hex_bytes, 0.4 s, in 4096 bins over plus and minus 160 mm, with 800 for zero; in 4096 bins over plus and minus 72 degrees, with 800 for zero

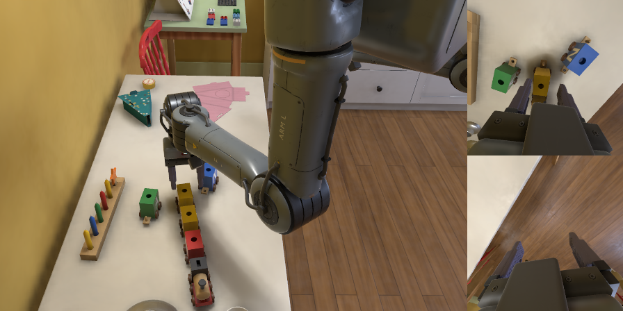R 256 635 1042, 0 100 0, 64 0 77, 94. L -95 719 772, 0 100 1, 99 0 17, 54. Base. Camera 800, 2 64 77, 100 -2 0

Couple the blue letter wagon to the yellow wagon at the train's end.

800800800800800800000A60A498047FD7F29E26D7800800800
